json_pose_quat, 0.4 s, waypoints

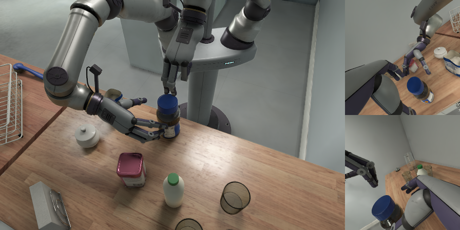R 529 -327 149, -33 78 -53, 93 36 -5, 106, tips 17 -10 136, 28 112 138, 5 113 138, -17 113 134. L 479 -240 235, 0 1 -100, -84 54 1, 87, tips 16 0 137, 27 -103 138, 6 -103 138, -11 -31 88. Camera 928 -320 654, -61 8 -79, 16 99 -2
{"right": {"position": [0.529, -0.327, 0.149], "rotation": [0.411, -0.506, -0.714, -0.255], "gripper": 0.106, "thumb": [0.017, -0.010, 0.136], "index": [0.028, 0.112, 0.138], "middle": [0.005, 0.113, 0.138], "ring": [-0.017, 0.113, 0.134]}, "left": {"position": [0.479, -0.240, 0.235], "rotation": [0.003, -0.479, 0.878, 0.005], "gripper": 0.087, "thumb": [0.016, 0.000, 0.137], "index": [0.027, -0.103, 0.138], "middle": [0.006, -0.103, 0.138], "ring": [-0.011, -0.031, 0.088]}}

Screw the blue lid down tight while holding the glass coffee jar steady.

{"right": {"position": [0.534, -0.340, 0.169], "rotation": [0.412, -0.505, -0.714, -0.256], "thumb": [0.017, -0.010, 0.137], "ring": [-0.018, 0.113, 0.134]}, "left": {"position": [0.466, -0.228, 0.249], "rotation": [0.003, -0.478, 0.878, 0.007], "index": [0.028, -0.103, 0.138], "middle": [0.005, -0.103, 0.138], "ring": [-0.011, -0.031, 0.087]}}
